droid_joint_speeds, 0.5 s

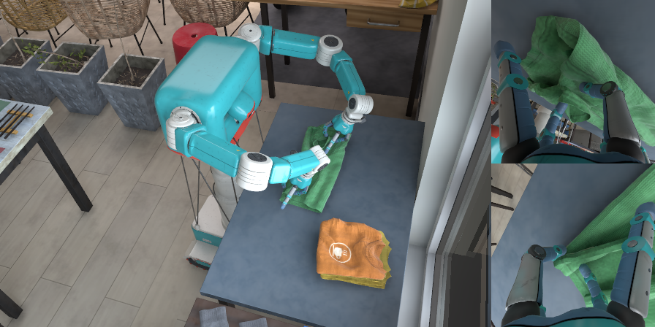R joints 91 40 -104 94 120 -75 58, 363 -154 33, -46 -5 -88, 88 1 -47, 32, tips 0 -23 123, 96 0 108, 0 23 123, -93 0 111. L joints 75 34 -75 75 -74 95 55, 432 133 47, -46 -5 -89, 89 -1 -46, 30, tips 0 21 122, 94 0 111, 0 -22 123, -93 0 111. Torso joints 413. Base. Camera 791 -1125 1369, -35 57 -74, 91 41 -12

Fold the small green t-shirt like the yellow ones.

[0.00, -0.04, 0.03, -0.20, -0.02, -0.06, -0.10, 0.75, 0.000, 0.000, 0.000, 0.000, 0.000, 0.000, 0.000, 0.000, 0.000, 0.004, 0.000, 0.003, 0.09, -0.03, 0.00, -0.13, -0.08, -0.02, -0.10, 0.75, 0.000, 0.000, 0.000, 0.000, 0.000, 0.000, 0.000, 0.000, 0.000, -0.003, 0.000, -0.002, 0.000, 0.000, 0.000, 0.000]
